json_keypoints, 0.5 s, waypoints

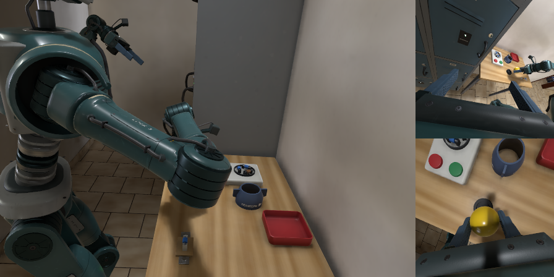R 370 -161 941, 31 5 -95, 21 -98 1, 56. L 308 366 1190, 60 -58 -55, -51 -81 29, 110. Base. Camera 67 -835 1386, 40 83 -40, 91 -41 7
{"right": {"points": [333.6, -167.2, 1055.0, 362.5, -123.7, 940.5, 378.4, -197.7, 941.4]}, "left": {"points": [235.9, 435.1, 1256.8, 274.5, 313.1, 1209.5, 341.0, 418.1, 1171.4]}, "base": [0.0, 0.0, 0.000]}

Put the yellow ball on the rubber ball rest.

{"right": {"points": [347.6, -160.3, 1045.5, 377.4, -121.7, 931.0, 391.2, -186.1, 931.8]}, "base": [-0.2, -0.1, 0.000]}
